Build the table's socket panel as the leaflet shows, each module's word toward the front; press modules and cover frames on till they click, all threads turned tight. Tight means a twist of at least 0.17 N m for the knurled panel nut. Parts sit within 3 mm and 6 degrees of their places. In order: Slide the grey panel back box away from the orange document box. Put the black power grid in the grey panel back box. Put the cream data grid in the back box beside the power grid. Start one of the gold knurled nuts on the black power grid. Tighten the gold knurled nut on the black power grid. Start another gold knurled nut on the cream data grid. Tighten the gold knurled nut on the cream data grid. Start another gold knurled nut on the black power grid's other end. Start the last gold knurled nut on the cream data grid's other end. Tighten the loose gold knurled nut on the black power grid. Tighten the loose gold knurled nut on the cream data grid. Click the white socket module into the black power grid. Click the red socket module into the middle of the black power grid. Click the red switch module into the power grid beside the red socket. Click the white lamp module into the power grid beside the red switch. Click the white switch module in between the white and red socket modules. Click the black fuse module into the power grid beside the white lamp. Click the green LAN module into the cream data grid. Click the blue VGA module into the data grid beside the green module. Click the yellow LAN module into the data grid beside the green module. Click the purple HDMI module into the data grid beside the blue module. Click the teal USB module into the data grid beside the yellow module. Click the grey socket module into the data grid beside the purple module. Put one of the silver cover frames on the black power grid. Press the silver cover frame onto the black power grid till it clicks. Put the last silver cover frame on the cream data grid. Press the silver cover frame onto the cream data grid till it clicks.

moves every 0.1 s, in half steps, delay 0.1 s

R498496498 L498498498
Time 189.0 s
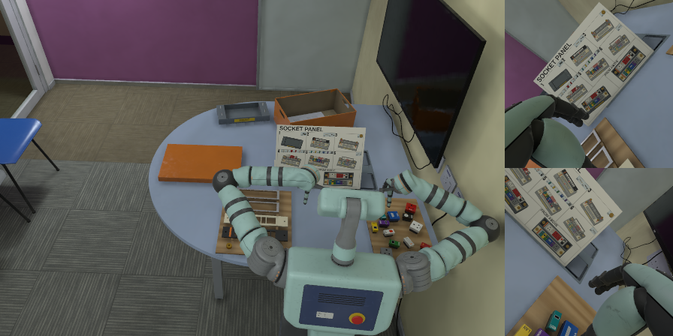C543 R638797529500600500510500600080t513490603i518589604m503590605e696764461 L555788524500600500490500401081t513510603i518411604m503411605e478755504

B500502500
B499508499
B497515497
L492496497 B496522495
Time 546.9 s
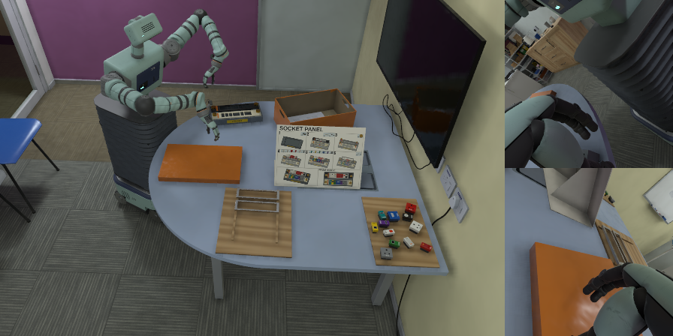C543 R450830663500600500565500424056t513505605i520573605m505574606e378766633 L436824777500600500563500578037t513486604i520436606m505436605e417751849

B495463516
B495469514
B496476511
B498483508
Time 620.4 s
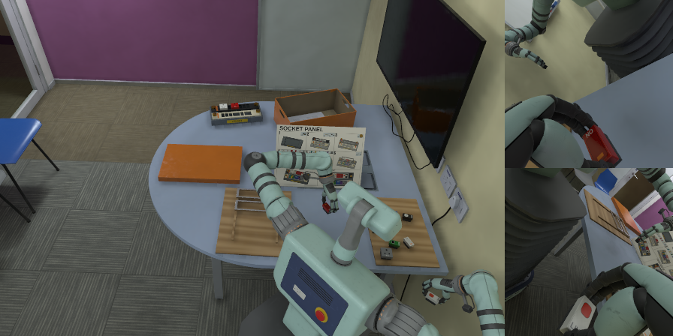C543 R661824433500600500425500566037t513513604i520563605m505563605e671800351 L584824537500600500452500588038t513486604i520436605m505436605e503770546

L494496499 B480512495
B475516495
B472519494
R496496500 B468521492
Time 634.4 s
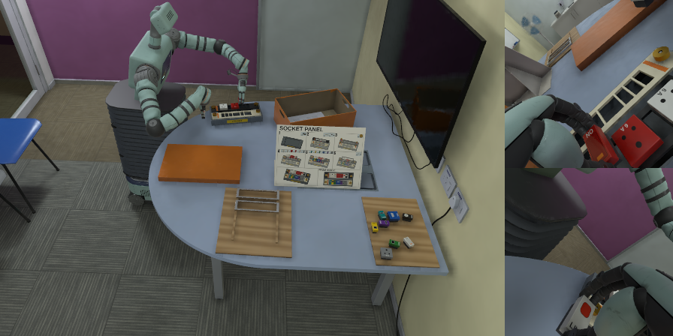C543 R437824707500600500494500600037t514513604i521563605m506563605e386800642 L487833753494600499484500599038t513486604i520436605m506436606e453794841

hold
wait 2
L500496504
hold
hold
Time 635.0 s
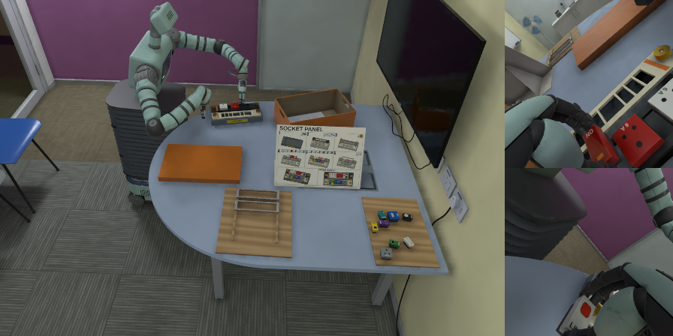C543 R437824707500600500494500600037t514513604i521563605m506563605e386800642 L487833753494600499484500599038t513486604i520436605m506436606e453794841

hold
L500512504498500502500
L500526504498500504500
L500528504
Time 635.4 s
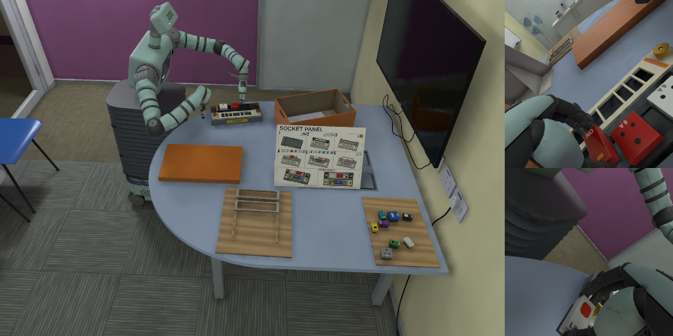C543 R437824707500600500494500600037t514513604i521563605m506563605e386800642 L488835754493600498484501599038t513486604i520436605m506436606e453795841

L498524504
L498512502
L498502502
hold
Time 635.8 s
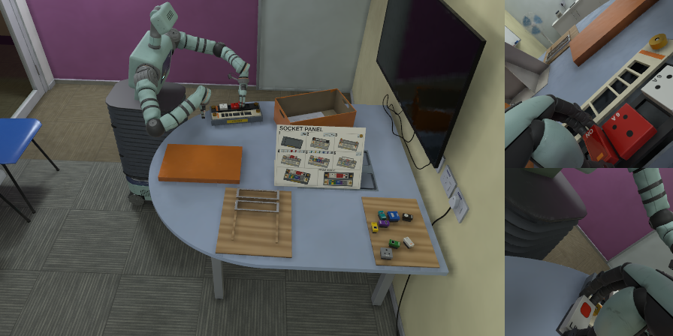C543 R437823707500600500494500600037t514513604i521563605m506563605e386800642 L488839754493600498484501599038t513486604i520436605m506436605e452798841

hold
L496510502501500494500t506457481i498522494m498522492
L494520501501502488500t506456480m498523492
L494524501501502490500i497523493
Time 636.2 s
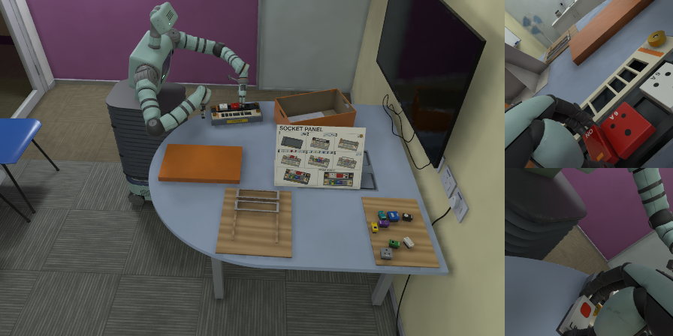C543 R437824707500600500494500600037t514513604i521563605m506563605e386800642 L488841754496600498484501599037t513486604i521436605m505436605e452798841

L496526504m500522492
L498524504
L500516502t504456480m501523490
L500504502
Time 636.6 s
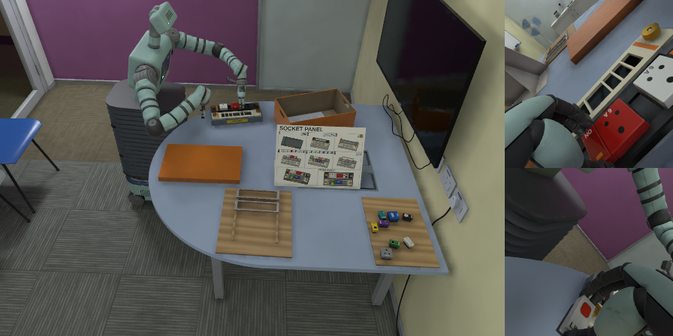C543 R436823707500600500494500600037t514513604i521563605m506563605e386800642 L487842754499600498485502599037t513486604i519436605m504436605e451800841

L498492504
L498490504
hold
hold
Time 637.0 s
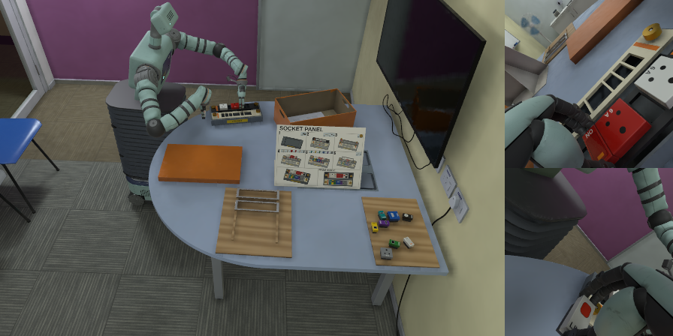C543 R437824707499600500494500600037t514513604i521563605m506563605e386800642 L487842754498600499485501599037t514486604i519436605m505436605e451799842

hold
L498494502t503465488i499518496m499518494
L498496502t501487498i500506499m500506499
Lt500501500i500499500m500499500
R502498504 L498494502t500501500i500499500
R514500516 L498474502t500501500i500499500m500499500
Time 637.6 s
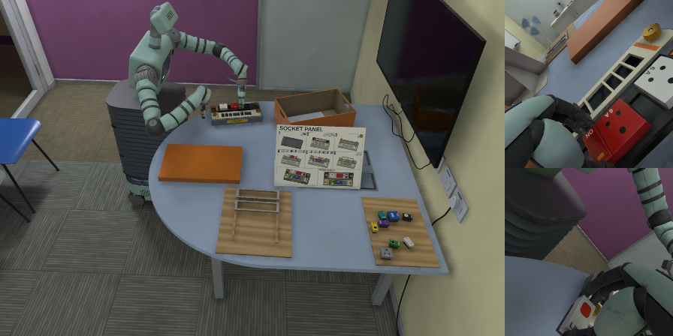C543 R437823707500600500494500600037t514513604i521563605m506563605e386800642 L487842754499600498485501599040t514487604i520435605m505435606e451799842

R529500529500498500500 L497452506t500501500i500498500m500498500
R548502545500496502500 L492440517500502500500t500505500i500495500m500495500
R564504557 L487440533500506500500t500507500i500492500m500492500
R572504566500496500500 L478456558500512500500t499505500i500495500m500495500
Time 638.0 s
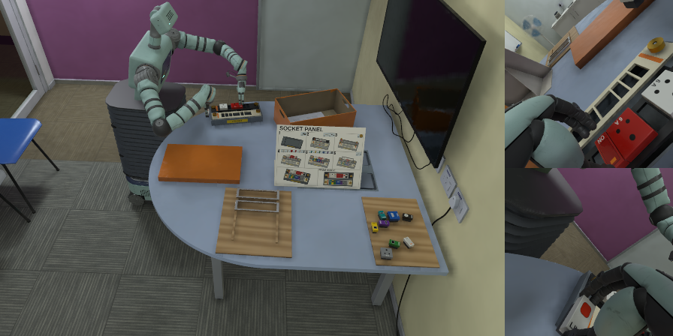C543 R443824713498600500493500600037t514513604i521563605m506563605e395802646 L487833755499600499485501599045t514490604i520432605m505432606e452795844

R575504568500496500500 L467476581500516500500t499502500i500499500
R575504570500496500500e583514575 L462486597500520500500t499500500
R573504570500496500500e576512580 L461488603502522502500t500499500
R575504568500498500500 L459490602502522502500
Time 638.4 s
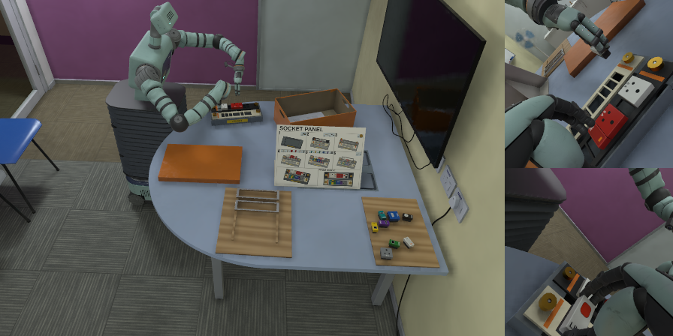C543 R462826729496600500489500599037t514513604i521563605m506563605e418805664 L480827774500600498498502600054t513495604i520428605m505427606e446791863

R576506566500498500500 L459492602502522500500
R576506566500496500500 L459490602502522500500
R574506566500496498500 L459490602502522502500
R570506564500498498500 L462490599502520502500
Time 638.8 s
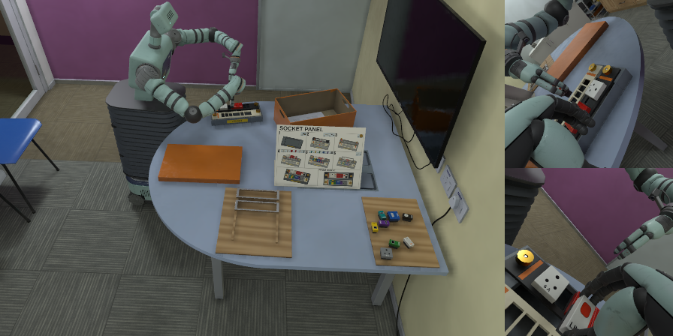C543 R477828742494600499486500599037t514513604i521563605m506563605e429803678 L473825793501600499512501599054t513494604i520428605m505427606e438789877

R562508557500498498500 L464490591502520502500
R544514539500498498500t502538487i498481495m499481493 L470492571502516502500
R526518523 L479494548502510500500
R511510509500500498500 L488496523502506500500
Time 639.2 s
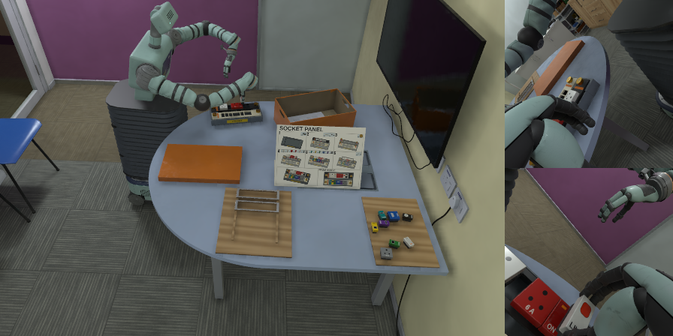C543 R491832754493600499484500599037t514513604i521563605m506563605e438799699 L465824814500600499527500596054t513494604i520428605m505427606e424783890

R502502500
L498498500
R498496500500500498500
hold
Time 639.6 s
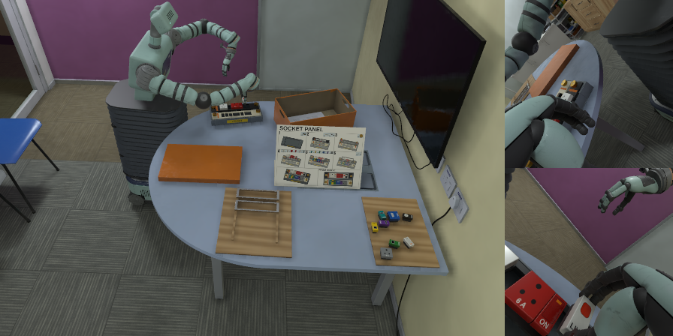C543 R493833755493600499484500599037t513513604i521563605m506563605e438799700 L464823816500600500528500596054t513494604i520428605m505427606e424782890

hold
hold
R498494498 L496498496
hold
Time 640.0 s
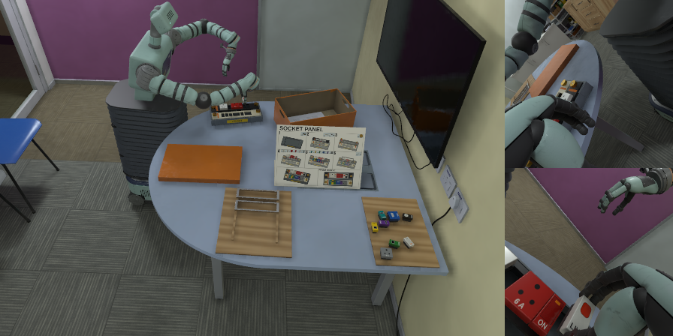C543 R493833755494600499484500599037t513513604i521563605m506563605e438799700 L464824816500600500528500596054t513494604i520428605m505427606e424782890

L498496498
hold
hold
R496512498500502502500
R496524496500502504500t504538486
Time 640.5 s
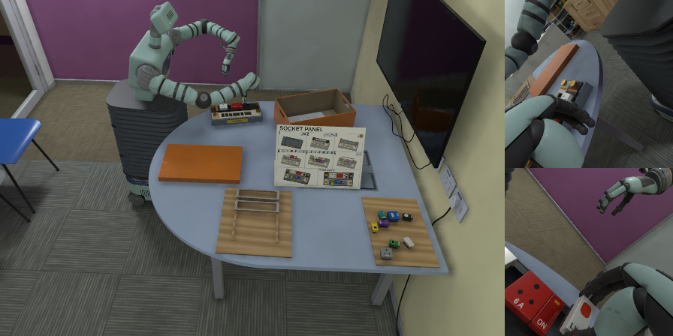C543 R493832755494600499484500599037t513513604i521563605m506563605e438798700 L464824816500600500528500596054t513494604i520428605m505427606e424782890

R496528496
R496524498
R496512498
hold
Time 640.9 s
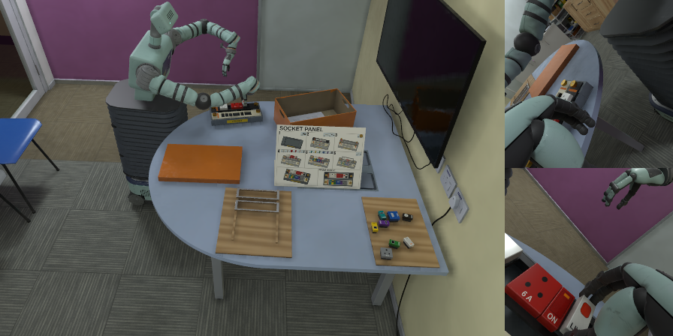C543 R493839755492600498485500599037t513513604i521563605m506563605e438801701 L464824816500600500528500596054t513494604i520428605m505427606e424782890

hold
hold
R496510498501500494500t506543481i497478493m499478491
R492520497501500488500t506545481m499477491
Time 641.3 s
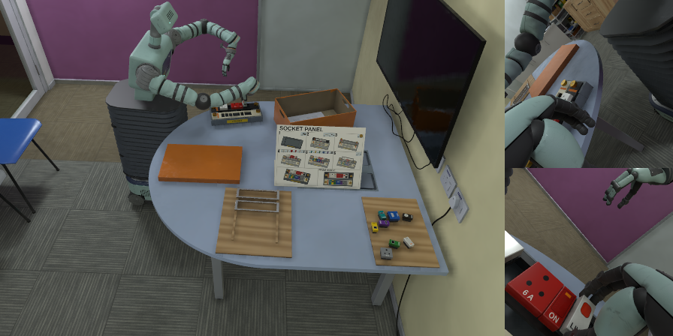C543 R493840755494600499484500599037t513513604i521563605m506563605e437802700 L464824816500600500528500596054t513494604i520428605m505427606e424782890

R492524497t506545480i497477493
R496524498500500496500
R496524498
R496514498t504545480
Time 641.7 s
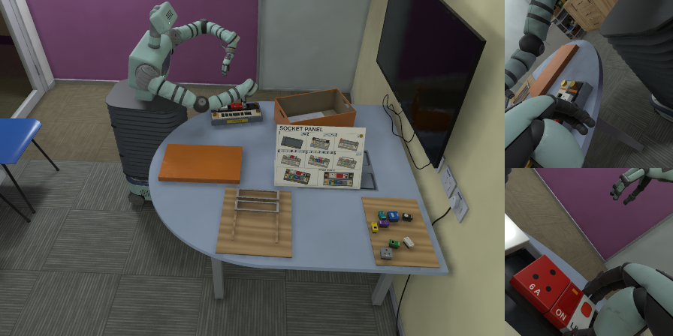C543 R492842755499600499485500599037t513513604i521562605m507563605e436805699 L464823816500600500528500596054t513494604i520428605m505427606e424782890

R498502498500500502500
R498490498
R496490498
L496496498500500500500
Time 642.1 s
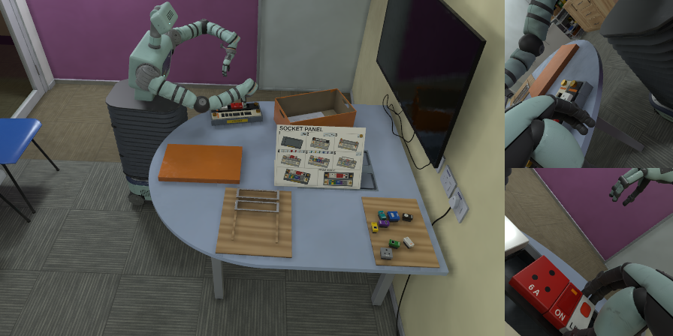C543 R492842755498600499485501599037t513513604i521563605m507563605e436804699 L464824816500600500528500596054t513494604i520428605m505427606e424783890

hold
hold
R496494498t503535489i497482496m498482494 L496496500
R496496498t501513498i499494499m499494498
Rt500499500i500501500m501500500
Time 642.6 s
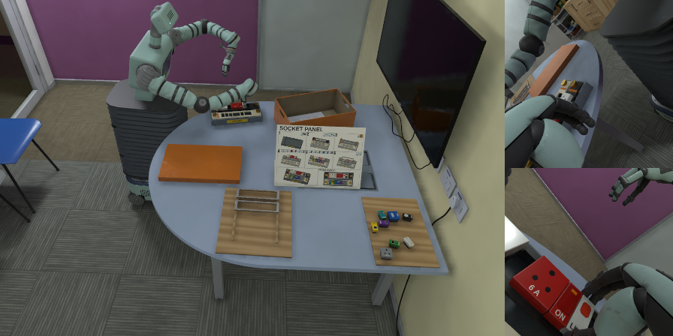C543 R492842755498600499485500599037t513513604i521563605m507563605e436805698 L464824816500600500528500596054t513494604i520428605m505427606e424782890

R498494498t500499500m501501500
R498480498t500499500i500501500m501501500
R496464498500502500500t500499500i500502500m500502500
R498456496500508500500t500495500i500505500m500505500
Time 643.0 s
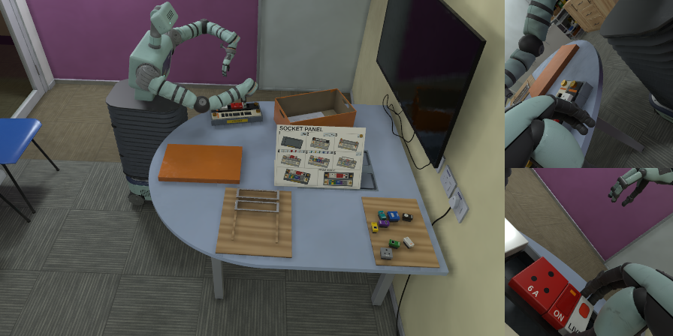C543 R492840755498600499485500599042t513510605i521565605m507566605e436804698 L464824816500600500528500596054t513494604i520428605m505427606e424782890

R503458494500518500500t500496500i500505500m499505500
R505468490500532498500t500495500i500508500m499508500
R507480487500544498500t500498500i499504500m499504500
R510488485500550498500t500498500 L498496498
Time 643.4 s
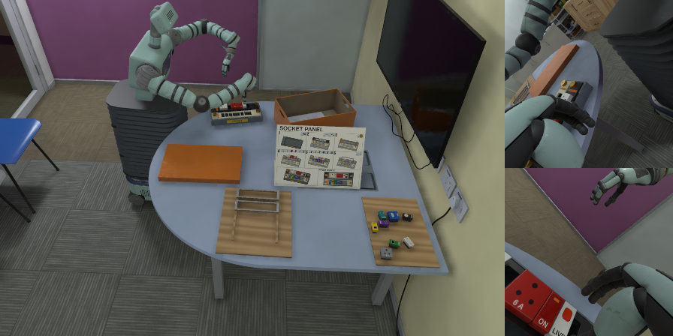C543 R493832754498600499499501600052t513507605i521571606m506571605e436802694 L464824816500600500528500596054t513494604i520428605m505427606e424782890

R510494485502548496500
R507496489502538496500
R503498492500526498500
R500498496500514500500
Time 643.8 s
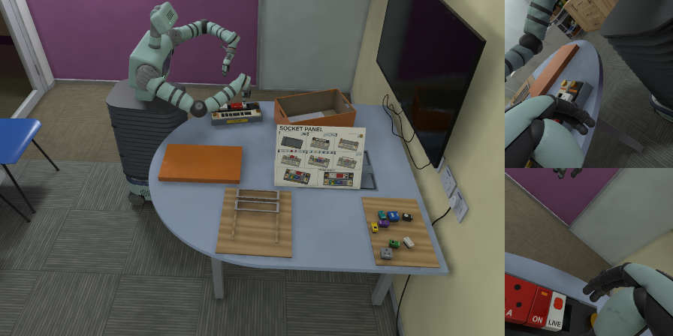C543 R496831751500600500533500594056t513505605i520573606m506573605e433804687 L464824816500600500528500596054t513494604i520428605m505427606e424782890

hold
hold
hold
B499497501
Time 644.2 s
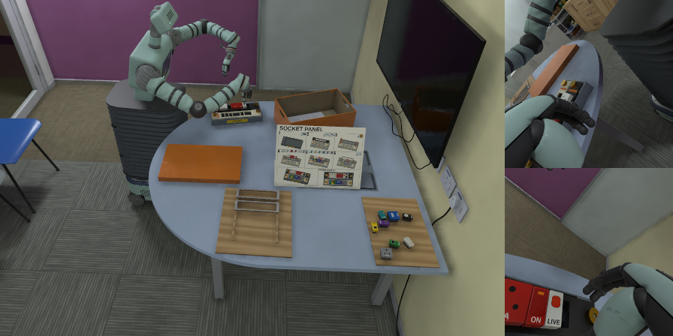C543 R496831751500600500539500592056t512505605i520573606m506573605e432804686 L464824816500600500528500596054t513494604i520428605m505427606e424782890

B497492502
R496496496 B495485503
B492479505
B490473506
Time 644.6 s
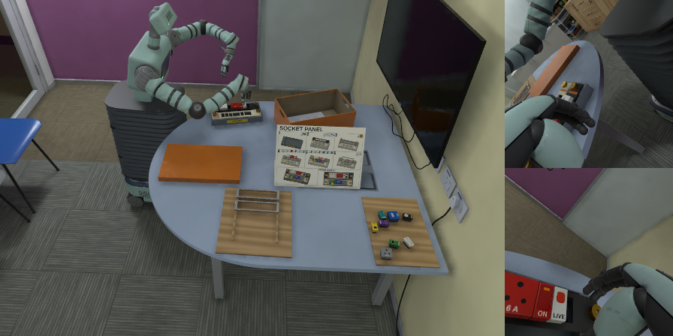C543 R494831748500600500538500593056t512505605i520573606m506573605e431804683 L462824812500600500528500596054t513494604i520428605m505427606e422782887

B488468507
B487462509
B485457510
B483453511
